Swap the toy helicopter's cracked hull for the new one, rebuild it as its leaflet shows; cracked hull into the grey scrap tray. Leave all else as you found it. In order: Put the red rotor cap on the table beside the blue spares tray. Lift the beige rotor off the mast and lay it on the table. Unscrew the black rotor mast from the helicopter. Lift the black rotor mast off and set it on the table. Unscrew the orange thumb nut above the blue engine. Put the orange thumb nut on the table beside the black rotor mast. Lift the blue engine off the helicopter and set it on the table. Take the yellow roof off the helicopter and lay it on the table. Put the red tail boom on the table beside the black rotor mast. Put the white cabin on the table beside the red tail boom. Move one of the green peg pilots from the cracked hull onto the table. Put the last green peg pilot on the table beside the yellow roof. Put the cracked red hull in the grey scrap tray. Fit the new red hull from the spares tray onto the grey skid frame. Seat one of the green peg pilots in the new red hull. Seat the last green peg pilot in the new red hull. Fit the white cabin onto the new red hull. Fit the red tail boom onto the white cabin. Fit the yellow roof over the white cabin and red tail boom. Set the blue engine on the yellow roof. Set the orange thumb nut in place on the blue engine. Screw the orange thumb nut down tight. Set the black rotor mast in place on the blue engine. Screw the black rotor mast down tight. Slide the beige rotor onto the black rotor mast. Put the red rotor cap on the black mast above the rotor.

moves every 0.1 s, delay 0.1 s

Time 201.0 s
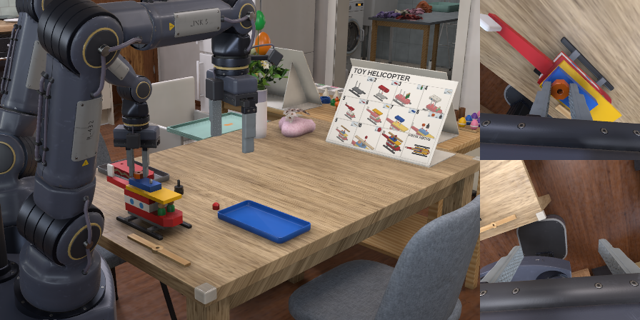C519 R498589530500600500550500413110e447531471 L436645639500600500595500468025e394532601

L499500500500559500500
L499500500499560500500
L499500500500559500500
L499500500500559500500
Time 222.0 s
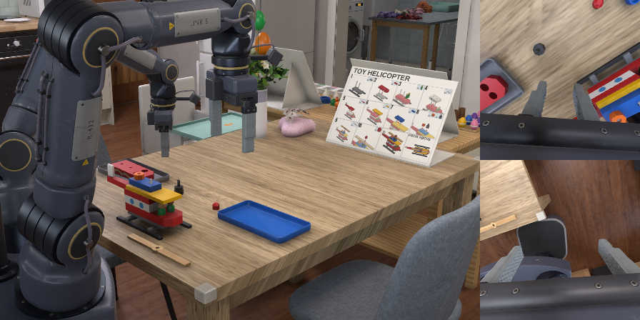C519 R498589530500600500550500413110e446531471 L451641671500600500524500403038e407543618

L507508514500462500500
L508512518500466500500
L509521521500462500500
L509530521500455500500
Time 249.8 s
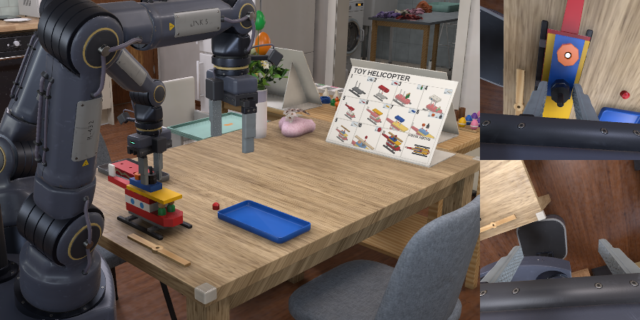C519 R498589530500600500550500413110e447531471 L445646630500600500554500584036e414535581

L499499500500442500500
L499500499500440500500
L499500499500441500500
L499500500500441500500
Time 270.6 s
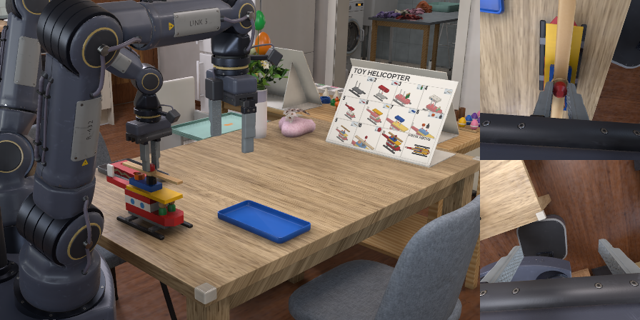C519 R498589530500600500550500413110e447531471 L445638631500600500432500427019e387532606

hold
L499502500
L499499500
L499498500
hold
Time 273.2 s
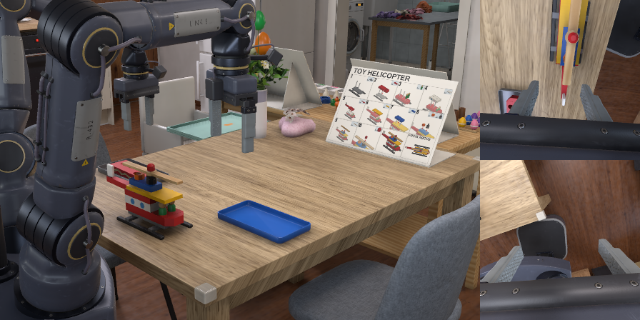C519 R498589530500600500550500413110e447531471 L435613648500600500431500427074e373532605

hold
hold
hold
hold
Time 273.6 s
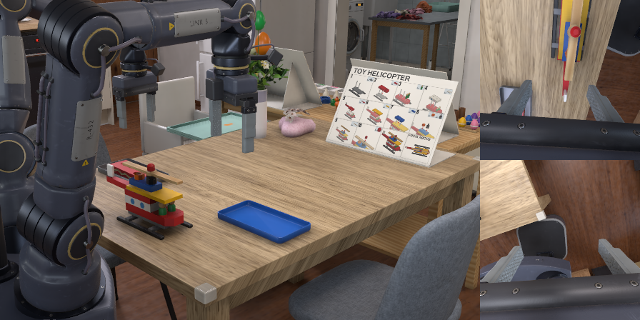C519 R498589530500600500550500413110e447531471 L435613648500600500431500427080e373532605

L499499499
hold
hold
hold
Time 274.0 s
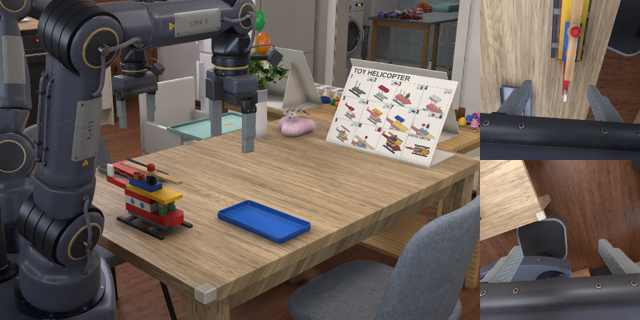C519 R498589530500600500550500413110e447531471 L435613648500600500431500427080e373532605

hold
hold
hold
hold
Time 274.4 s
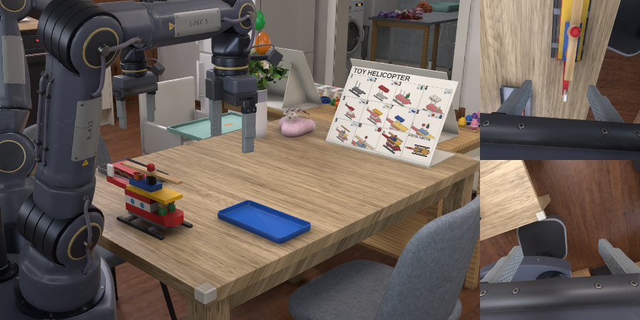C519 R498589530500600500550500413110e447531471 L435613648500600500431500427080e373532605

done
